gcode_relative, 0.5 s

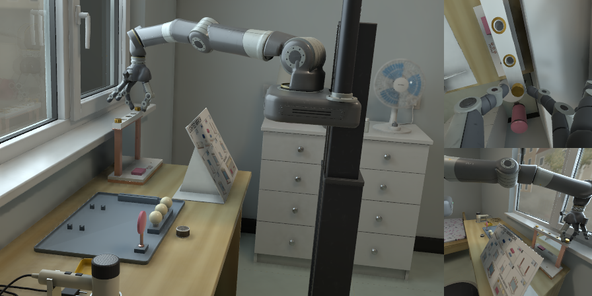R 724 -407 259, 0 0 -100, 95 -31 0, 36, tips 0 -31 176, 30 125 157, 0 28 178, -30 125 157. Base. Camera 86 1724 653, 12 -96 -25, -99 -14 5

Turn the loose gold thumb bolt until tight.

G91 G1 X0.0 Y0.4 Z-0.1 A0.0 B0.0 C46.9 S35.7
M100 (index) 0.0 -1.7 1.2
